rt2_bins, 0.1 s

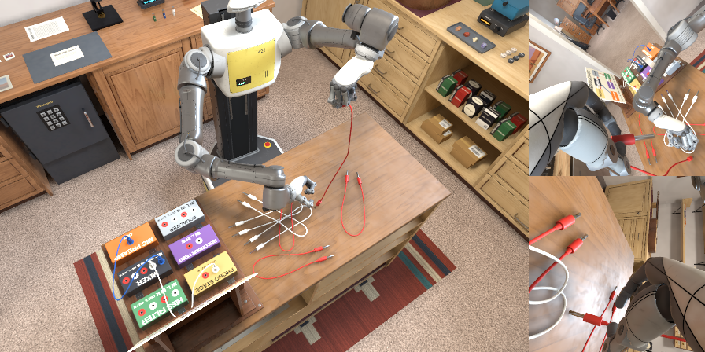R 699 -32 84, 41 61 -67, -83 56 0, 12, tips 17 31 122, 18 71 124, 7 47 80, -11 43 71. L 656 39 499, 24 3 -97, -14 99 0, 2, tips 17 -37 122, 19 -62 124, 7 -48 69, -11 -46 61. Base. Camera 1238 -532 1288, -49 26 -83, 45 89 2

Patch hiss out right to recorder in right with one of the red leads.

0 131 134 121 127 129 127 226 128 128 128 128 128 128 128 128 128 128 128 128 128 128 128 128 128 128 255 128 128 128 128 128 128 128 128 128 128 128 128 128 128 128
